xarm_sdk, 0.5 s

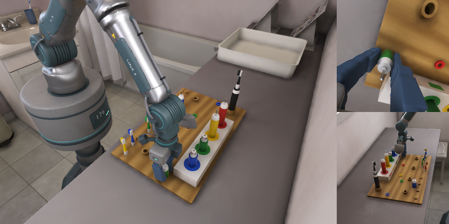R 551 -231 32, 0 0 -100, 22 98 0, 27. Camera 666 -603 616, -21 73 -65, 96 28 0
arm.set_servo_cartesian([550.8, -230.8, 31.9, 180.0, -0.1, 167.3])
arm.set_gripper_position(257)

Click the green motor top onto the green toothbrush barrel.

arm.set_servo_cartesian([566.8, -214.0, 108.3, 180.0, -0.2, 166.2])
arm.set_gripper_position(0)
